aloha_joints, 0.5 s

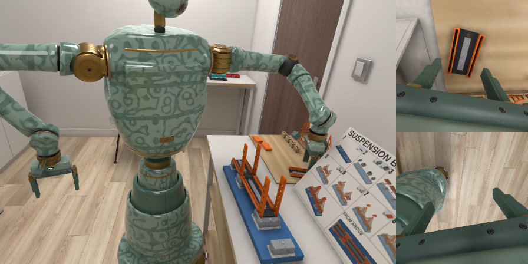R joints -6 100 -58 137 41 -47 85, 152 -398 790, 0 0 -100, 0 -100 0, 110. L joints 89 82 -111 93 108 -73 -93, 384 523 839, -1 0 -100, -82 57 1, 76. Torso joints 327. Base. Camera 965 -249 1376, -81 38 -44, 40 92 5
[1.561, 1.434, -1.934, 1.625, 1.881, -1.275, -1.620, 0.69, -0.103, 1.753, -1.009, 2.394, 0.723, -0.819, 1.482, 1.00, 0.327, 0.000, 0.000, 0.000]

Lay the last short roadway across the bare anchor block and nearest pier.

[1.628, 1.404, -2.059, 1.601, 1.869, -1.196, -1.645, 0.69, -0.103, 1.757, -1.009, 2.397, 0.722, -0.818, 1.483, 1.00, 0.326, 0.000, 0.000, 0.000]
